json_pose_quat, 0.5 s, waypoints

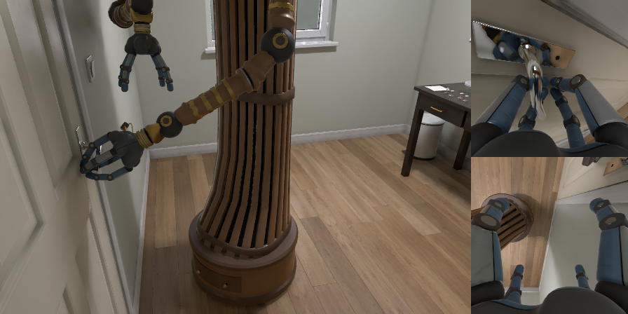R 407 -156 1138, 16 5 -99, 19 -98 -1, 195, tips 0 -110 179, 109 0 179, 0 109 179, -109 0 179. L 749 -66 967, 69 -60 -40, -72 -54 -43, 13, tips 0 15 179, 15 0 178, 1 -17 179, -15 0 179. Camera 1252 834 1460, -73 -51 -45, -56 83 -2
{"right": {"position": [0.407, -0.156, 1.138], "rotation": [0.015, -0.992, -0.093, -0.085], "gripper": 0.195, "thumb": [0.000, -0.110, 0.179], "index": [0.109, 0.000, 0.179], "middle": [0.000, 0.109, 0.179], "ring": [-0.109, 0.000, 0.179]}, "left": {"position": [0.749, -0.066, 0.967], "rotation": [0.061, 0.690, -0.474, 0.544], "gripper": 0.013, "thumb": [0.000, 0.015, 0.179], "index": [0.015, 0.000, 0.178], "middle": [0.001, -0.017, 0.179], "ring": [-0.015, 0.000, 0.179]}}

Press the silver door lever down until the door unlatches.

{"right": {"position": [0.406, -0.155, 1.138], "rotation": [0.014, -0.992, -0.093, -0.081]}, "left": {"position": [0.735, -0.079, 0.950], "rotation": [0.191, 0.734, -0.401, 0.513], "gripper": 0.010, "index": [0.016, 0.000, 0.179], "middle": [-0.002, -0.014, 0.178], "ring": [-0.016, 0.000, 0.179]}}
